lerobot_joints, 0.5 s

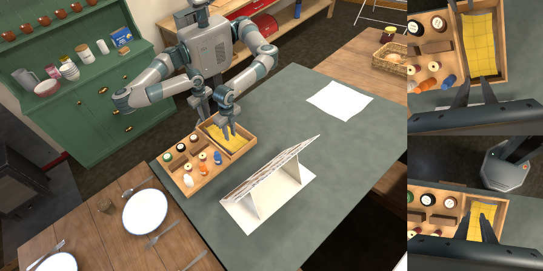R joints 101 54 -92 137 -81 90 71, 425 -238 134, 0 1 -100, -19 98 1, 27. L joints 94 -13 -87 60 92 -93 -97, 618 -199 134, 0 -1 -100, -19 98 -1, 30. Torso joints 622. Base. Camera 1270 -488 985, -64 16 -75, 44 88 -19
{"right_j1.pos": 100.6, "right_j2.pos": 54.2, "right_j3.pos": -91.7, "right_j4.pos": 136.6, "right_j5.pos": -81.0, "right_j6.pos": 89.9, "right_j7.pos": 71.5, "right_grip.pos": 21, "left_j1.pos": 94.4, "left_j2.pos": -12.6, "left_j3.pos": -86.9, "left_j4.pos": 59.5, "left_j5.pos": 92.4, "left_j6.pos": -93.4, "left_j7.pos": -96.8, "left_grip.pos": 24, "t1.pos": 621.9, "forward.pos": 0.0, "left.pos": 0.0, "turn_left.pos": 0.0}

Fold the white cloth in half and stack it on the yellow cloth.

{"right_j1.pos": 100.8, "right_j2.pos": 54.1, "right_j3.pos": -91.5, "right_j4.pos": 136.6, "right_j5.pos": -80.6, "right_j6.pos": 90.0, "right_j7.pos": 71.5, "right_grip.pos": 24, "left_j1.pos": 94.5, "left_j2.pos": -12.5, "left_j3.pos": -86.8, "left_j4.pos": 59.6, "left_j5.pos": 92.5, "left_j6.pos": -93.7, "left_j7.pos": -96.9, "left_grip.pos": 24, "t1.pos": 622.0, "forward.pos": 0.4, "left.pos": 0.0, "turn_left.pos": 0.1}
